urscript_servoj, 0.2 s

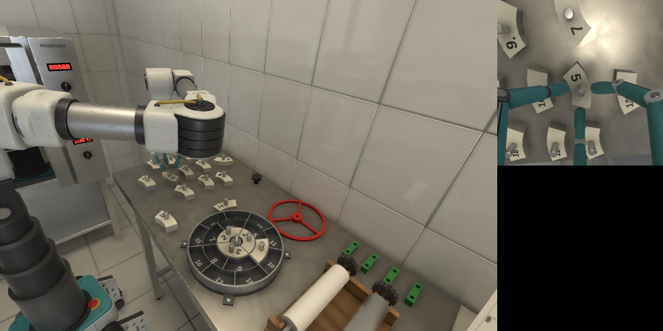R joints 85 50 -84 112 -94 93 109, 441 -153 81, 0 -1 -100, -68 73 -1, 32, tips 0 -22 199, 19 11 200, -20 11 200. Torso joints 368. Base. Camera 6 -819 543, 70 50 -51, 61 -79 7
servoj([1.4859, 0.8730, -1.4627, 1.9573, -1.6392, 1.6250, 1.8975])
rq_move(208)
set_thumb([0.000, -0.022, 0.199])
set_index([0.019, 0.011, 0.200])
set_middle([-0.020, 0.011, 0.200])
set_torso([0.368])
set_base([0.000, 0.000, 0.0000])

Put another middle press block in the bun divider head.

servoj([1.4743, 0.8562, -1.4651, 1.9505, -1.6466, 1.6113, 1.8889])
rq_move(209)
set_middle([-0.019, 0.011, 0.200])
set_base([0.000, 0.000, 0.0003])
